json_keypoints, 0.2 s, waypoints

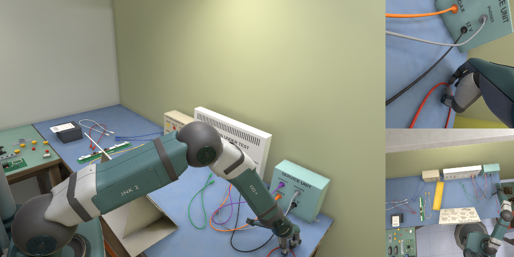R 732 -68 -2, 9 -30 -95, 96 29 0, 3, tips 18 34 106, 18 60 107, 7 44 74. Base. Camera 157 -439 720, 39 81 -43, 91 -41 5
{"arm": {"points": [721.1, -32.0, 112.0, 721.3, -70.8, -2.1, 743.4, -64.2, -2.0], "thumb": [18.0, 33.8, 106.3], "index": [18.1, 60.0, 107.5], "middle": [6.6, 43.7, 74.2]}, "base": [0.0, 0.0, 0.000]}

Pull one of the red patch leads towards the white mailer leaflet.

{"arm": {"points": [721.3, -31.9, 112.1, 722.7, -70.4, -2.0, 741.8, -64.7, -2.0], "thumb": [18.0, 38.8, 106.4], "index": [19.5, 51.8, 107.6], "middle": [6.5, 43.8, 73.8]}}
